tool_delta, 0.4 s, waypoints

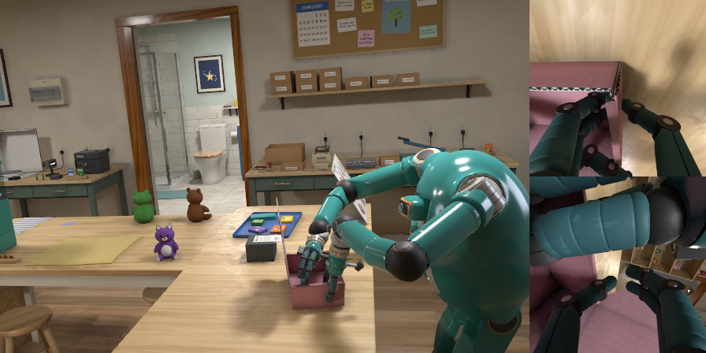R 69 630 1435, -32 35 -88, 10 -91 -40, 12, tips 0 -10 142, 12 19 147, -12 19 147. L 141 694 1451, -25 96 14, -8 12 -99, 3, tips 0 11 144, 12 -10 144, -12 -8 144. Base. Camera 732, -2 21 98, 100 8 0

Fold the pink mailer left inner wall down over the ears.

R503483505502501501541t500459506i500501500m500500500 L501499506490501503497t500478488i500514492m500517491 B500500500
